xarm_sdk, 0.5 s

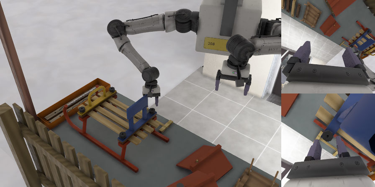R 335 -329 240, 26 11 -96, 41 -91 0, 44. L 599 63 625, 0 0 -100, 0 -100 0, 94. Base. Camera 1547 22 1298, -75 -26 -62, -31 95 -2
right.set_servo_cartesian([335.5, -329.2, 239.6, 180.0, -16.4, 24.2])
right.set_gripper_position(401)
left.set_servo_cartesian([599.0, 62.7, 624.7, 180.0, 0.0, 0.0])
left.set_gripper_position(850)
base.move(0.0, 0.0, 0.0)

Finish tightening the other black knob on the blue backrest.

right.set_servo_cartesian([345.0, -324.6, 204.8, 180.0, -16.4, 24.2])
right.set_gripper_position(211)
left.set_servo_cartesian([599.1, 62.9, 624.8, 180.0, 0.0, 0.0])
base.move(-0.1, -0.1, 0.0)
